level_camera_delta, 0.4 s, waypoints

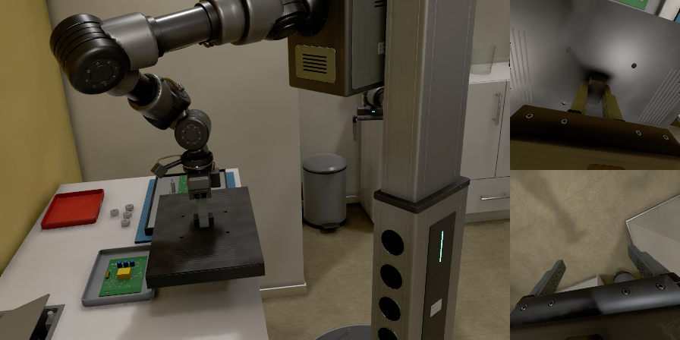R 399 620 1808, 0 100 0, -99 0 14, 110. L -146 516 1014, 1 100 0, -11 0 99, 23. Base. Camera 645, -2 37 93, 100 6 0

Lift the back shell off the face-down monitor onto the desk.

R500500500 L513553442500500500477 B500500500
